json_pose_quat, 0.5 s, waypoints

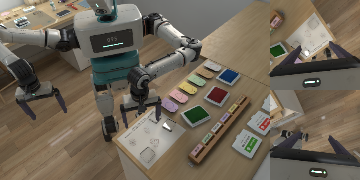R 373 -346 166, 0 0 -100, 0 -100 0, 128. L 502 48 129, 0 0 -100, 0 -100 0, 128. Base. Camera 972 -34 834, -68 10 -73, 22 97 -8
{"right": {"position": [0.373, -0.346, 0.166], "rotation": [0.000, -1.000, 0.000, 0.000], "gripper": 0.128}, "left": {"position": [0.502, 0.048, 0.129], "rotation": [0.001, 1.000, 0.000, 0.000], "gripper": 0.128}, "base": [0.000, 0.000, 0.000]}

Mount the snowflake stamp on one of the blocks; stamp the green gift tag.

{"right": {"position": [0.374, -0.346, 0.166]}, "left": {"position": [0.574, 0.045, 0.081], "rotation": [0.001, 0.983, 0.181, 0.000], "gripper": 0.088}}
